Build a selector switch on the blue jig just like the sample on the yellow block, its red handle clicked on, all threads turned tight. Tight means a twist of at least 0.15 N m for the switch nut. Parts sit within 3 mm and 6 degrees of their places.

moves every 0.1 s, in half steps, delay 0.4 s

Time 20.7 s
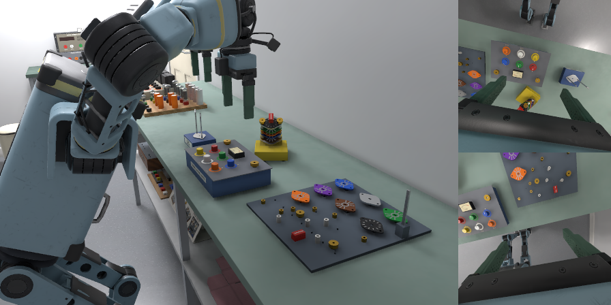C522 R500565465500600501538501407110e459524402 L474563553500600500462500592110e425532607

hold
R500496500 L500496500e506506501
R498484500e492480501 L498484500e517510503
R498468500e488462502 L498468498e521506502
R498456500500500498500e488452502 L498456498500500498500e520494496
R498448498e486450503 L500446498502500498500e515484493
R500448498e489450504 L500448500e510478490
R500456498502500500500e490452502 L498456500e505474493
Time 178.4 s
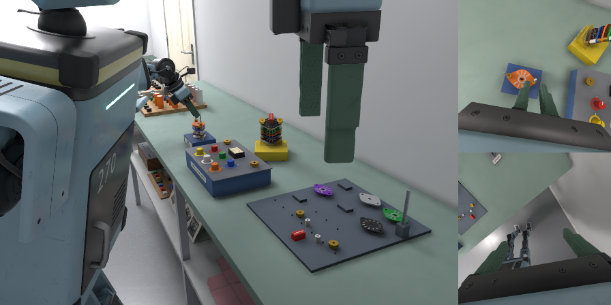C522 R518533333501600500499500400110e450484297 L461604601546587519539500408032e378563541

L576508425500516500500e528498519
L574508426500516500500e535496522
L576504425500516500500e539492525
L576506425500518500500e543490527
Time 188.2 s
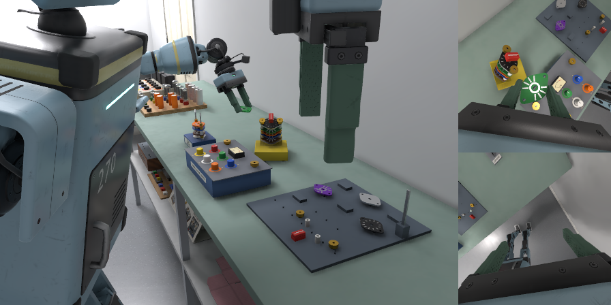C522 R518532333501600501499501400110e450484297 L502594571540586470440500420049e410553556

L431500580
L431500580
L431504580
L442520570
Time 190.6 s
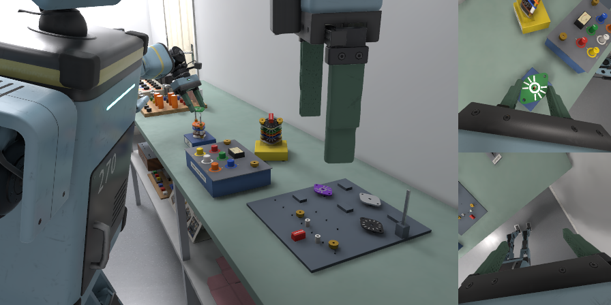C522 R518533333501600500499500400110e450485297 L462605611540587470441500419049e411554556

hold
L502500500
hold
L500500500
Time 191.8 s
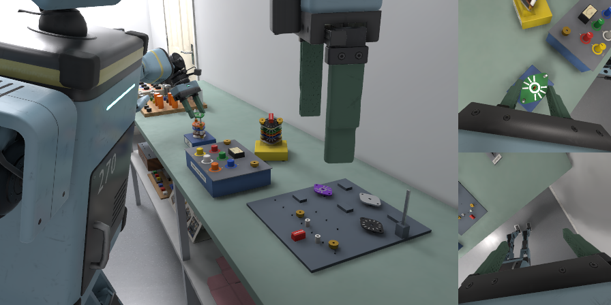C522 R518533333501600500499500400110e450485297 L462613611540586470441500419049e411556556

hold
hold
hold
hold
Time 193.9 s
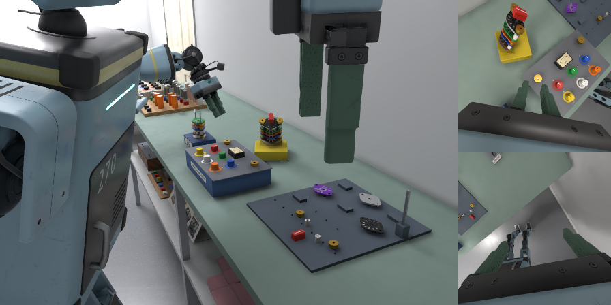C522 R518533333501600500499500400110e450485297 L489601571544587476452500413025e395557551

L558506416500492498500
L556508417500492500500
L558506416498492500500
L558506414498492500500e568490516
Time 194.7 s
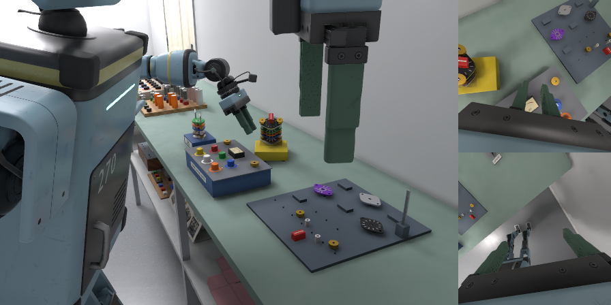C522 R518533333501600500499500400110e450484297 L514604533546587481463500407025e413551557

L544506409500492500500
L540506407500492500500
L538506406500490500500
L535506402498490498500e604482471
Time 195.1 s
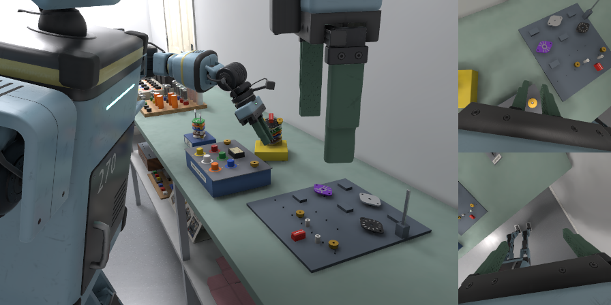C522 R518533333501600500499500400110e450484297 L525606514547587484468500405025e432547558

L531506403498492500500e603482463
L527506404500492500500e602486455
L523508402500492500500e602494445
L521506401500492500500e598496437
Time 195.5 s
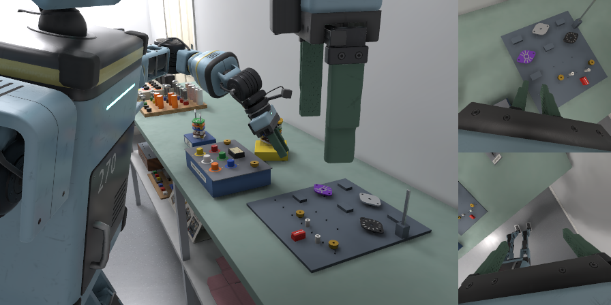C522 R518533333501600500499500400110e450484297 L533607492548587487474500403025e455544554

L521506401500492500500e593500430
L520506399500492500500e586502425
L519512401500492500500e581506418
L518528409500492500500e569518418
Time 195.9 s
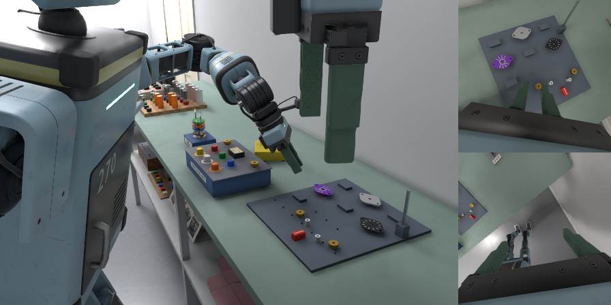C522 R518533333500600500499500400110e450485297 L539609470549587490480500402025e478542542

L516548420500494500500e557530423
L510566445e536540443
L505574473500498500500e518544466
L503556491e507534484
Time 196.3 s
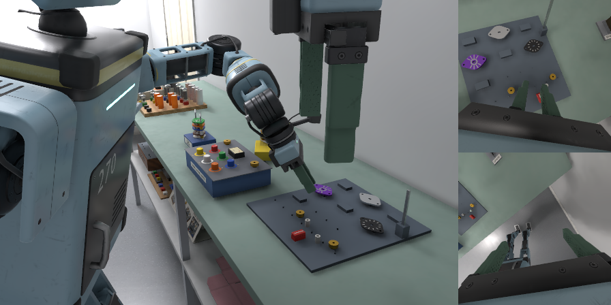C522 R518533333501600500499500400110e450484297 L543612449549587493486500401025e495544523

L500540498e503524493
L500522502e500512500
L500504500
hold
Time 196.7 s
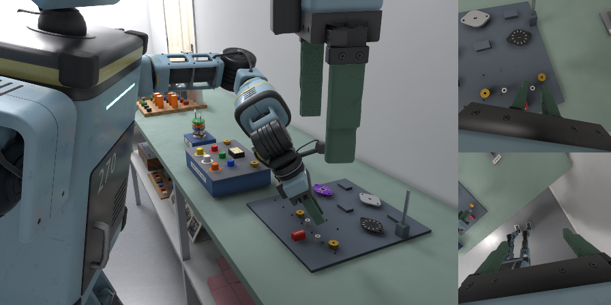C522 R518533333501600500499500400110e450484297 L544626440549587495488500401025e501552514

hold
L500518500
L500534502
L500540502
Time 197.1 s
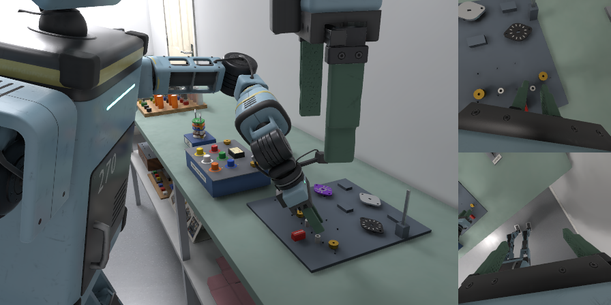C522 R518533333501600500499500400110e450485297 L544629440549587494488500401025e501554513

L502532500
L500520498
L500506500500500498500
hold
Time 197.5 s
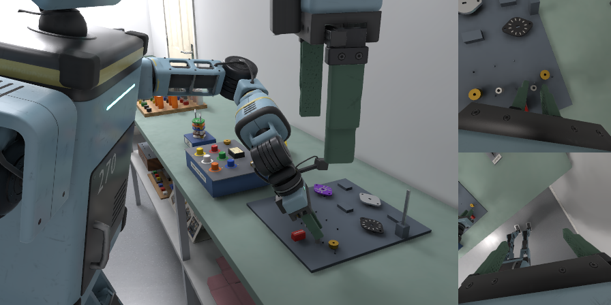C522 R518533333501600500499500400110e450485297 L545635441549587494488500401025e501557513

L500500502500500500483
hold
hold
hold
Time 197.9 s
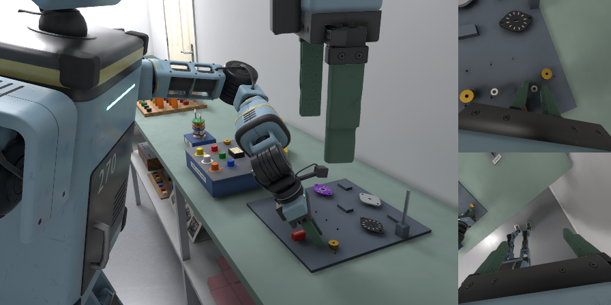C522 R518533333501600500499500400110e450485297 L544638441550586494488500401025e501559512

L500498500
L500490500
L500478500e500482502
L500466500e501474504
L500460500e501474506
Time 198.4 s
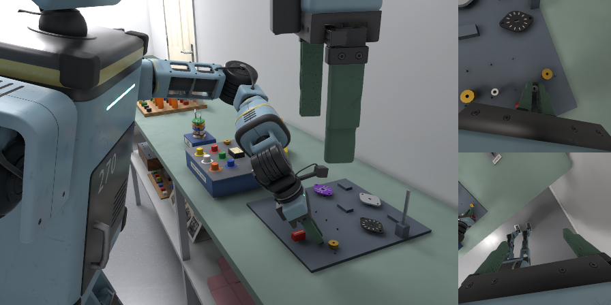C522 R518533333501600500499500400110e450485297 L545637441550587494488500401010e501559513

L498468498
L500476500
L500488500
hold
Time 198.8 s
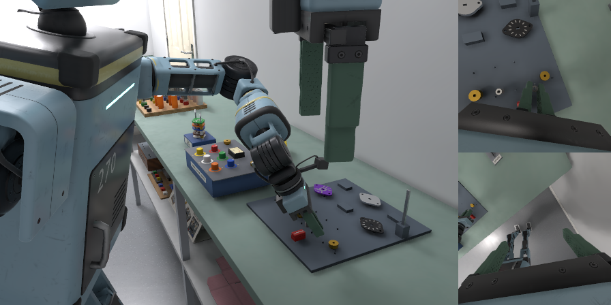C522 R518533333501600500499500400110e450484297 L544631441550587494488500401010e501555513

hold
hold
hold
L500482500
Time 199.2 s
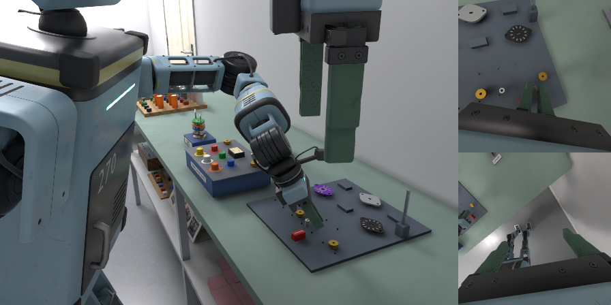C522 R518533333501600500499500400110e450485297 L544628441550587494488500401010e501553514

L499462504
L497442517
L496432531500498500500e482456534
L492438558500494500500e467458553
L487456584500494502500e448472570
L486476600500494502500e435484579
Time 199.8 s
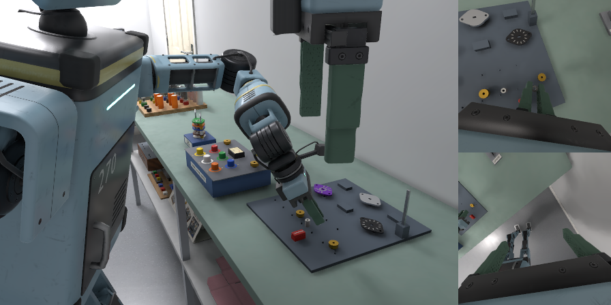C522 R518533333501600501499501400110e450485297 L544622441550587494488500401010e500549517

L486488604500492500500e428492576
L485496606500492500500e423500571
L486492604500492500500e418500566
L484496604500492500500e415502558
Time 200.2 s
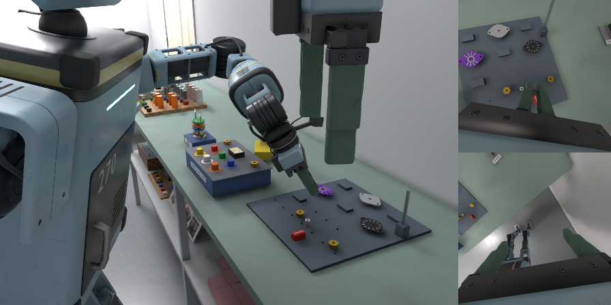C522 R518533333501600501499501400110e450484297 L543610456550587496492500400010e489542531

L484494604500492500500
L478494604500492500500
L476494602500492500500
L472492601500492500500
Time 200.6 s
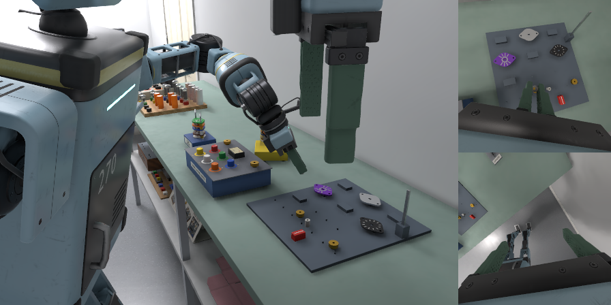C522 R518533333501600501499501400110e450484297 L539608480550587499498500400010e471542546

L468494601500492500500
L463494600502492500500
L457494597502490500500
L454494594500490500500
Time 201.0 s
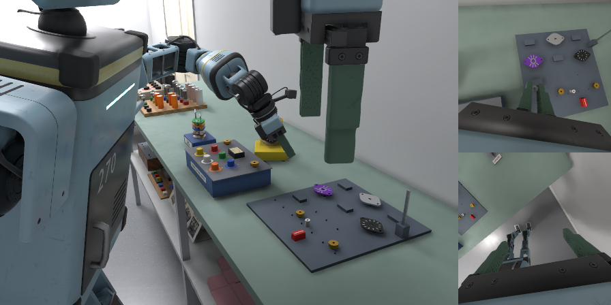C522 R518533333501600501499501400110e450484297 L535607503550587502504500400010e450545555

L450494592500492500500e409518502
L445494591500492500500e409522494
L443494590500492500500e417520489
L440490586500492500500e420516484
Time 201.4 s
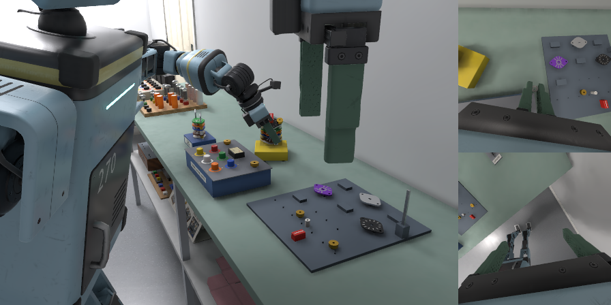C522 R518533333501600501499501400110e450484297 L526605525550586505511500401010e429547559

L436496585500492502500e425516481
L434498583500492502500e431518478
L436490583500492498500e435514475
L434494583500492500500e443510476
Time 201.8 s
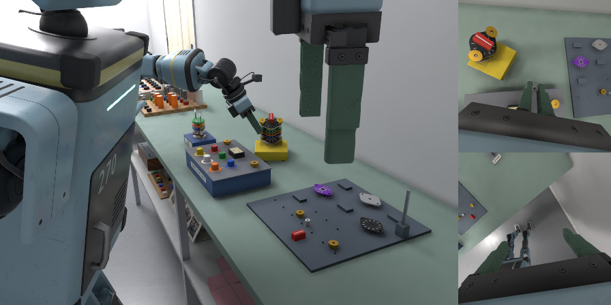C522 R518532333501600501499501400110e450484297 L514603545550586508517500401010e410551556

L434494583500492502500e449508477
L436492583502492500500e455506478
L434494583502490500500e462506479
L434494583500490500500e468506481
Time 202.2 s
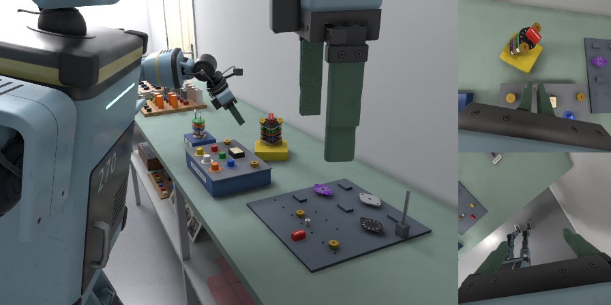C522 R518533333501600501499501400110e450485297 L499602564549587511523499403010e395555551

L435494581500492500500e477504486
L435492581500492500500e482504489
L434494583500492500500e488504492
L434494583500492500500e495502497
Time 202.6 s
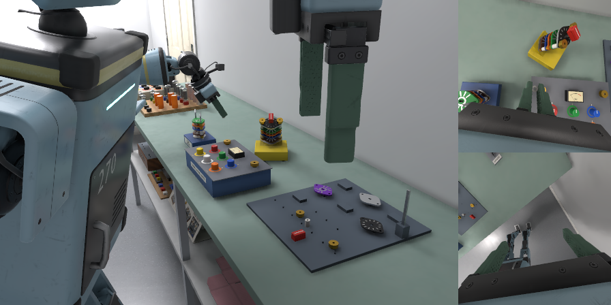C522 R518533333501600501499501400110e450485297 L485601582548587515529500404010e386556547

L433496581500492502500e500504498
L441496576502492500500
L449504564500494500500
L469514540500496500500
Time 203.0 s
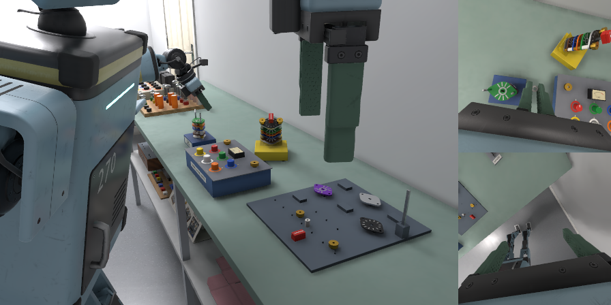C522 R518533333501600501499501400110e450485297 L470600601547587517535500406010e383557545

L487524519
L497518505
L500506500
hold
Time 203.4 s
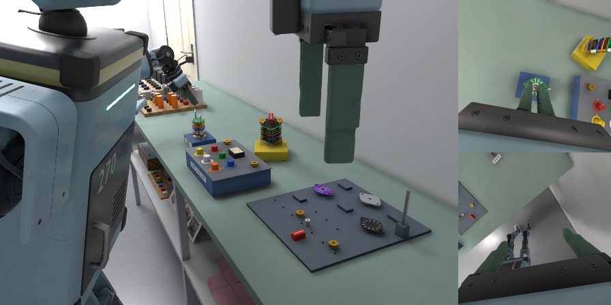C522 R518533333501600501499501400110e450485297 L458600616546587519539499408010e385557546

hold
L502502502
L507502503
L509502503
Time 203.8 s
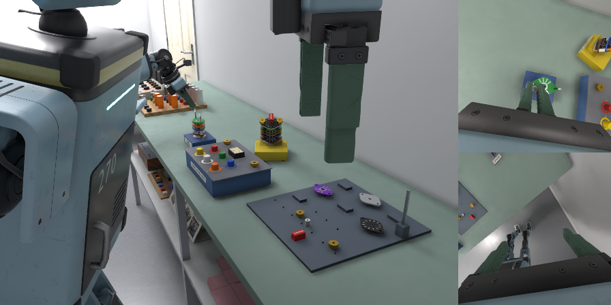C522 R518533333501600501499501400110e450485297 L457603617546587519540500408010e385558546

L509502503
L509504503
L507508503
L502508502
L500508500
